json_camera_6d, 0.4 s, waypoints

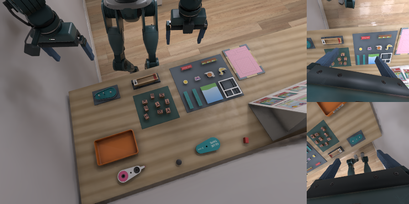R -270 -155 533, 5 36 93, -100 1 4, 110. L 119 -244 616, 4 36 93, 100 -2 -4, 110. Base. Camera 1532, -4 -36 -93
{"right": {"position": [-0.270, -0.155, 0.533], "rotation": [-0.002, 0.932, -0.364, -0.999, 0.015, 0.043], "gripper": 0.110}, "left": {"position": [0.119, -0.244, 0.616], "rotation": [0.001, -0.932, 0.363, 0.999, -0.015, -0.042], "gripper": 0.110}, "base": [0.000, 0.000, 0.000]}

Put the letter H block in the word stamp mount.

{"right": {"position": [-0.270, -0.155, 0.533], "rotation": [-0.002, 0.932, -0.363, -0.999, 0.014, 0.042], "gripper": 0.110}, "left": {"position": [0.119, -0.244, 0.616], "rotation": [0.001, -0.932, 0.364, 0.999, -0.015, -0.041], "gripper": 0.110}, "base": [0.018, 0.064, -0.159]}
